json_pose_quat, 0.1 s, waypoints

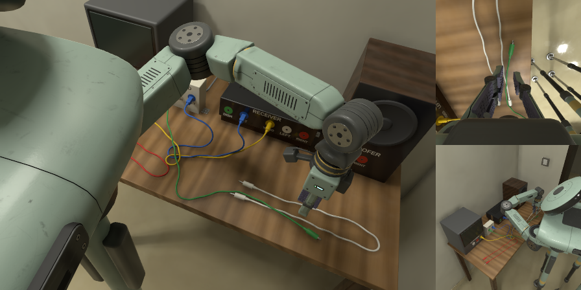R 342 -459 875, 0 1 -100, -95 32 0, 20. Base. Camera -38 -296 1447, 66 8 -75, 19 -98 6
{"arm": {"position": [0.342, -0.459, 0.875], "rotation": [0.004, -0.582, 0.813, 0.003], "gripper": 0.020}, "base": [0.000, 0.000, 0.000]}

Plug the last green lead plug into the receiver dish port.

{"arm": {"position": [0.326, -0.481, 0.847], "rotation": [0.001, -0.543, 0.840, -0.001]}, "base": [0.000, -0.001, 0.000]}
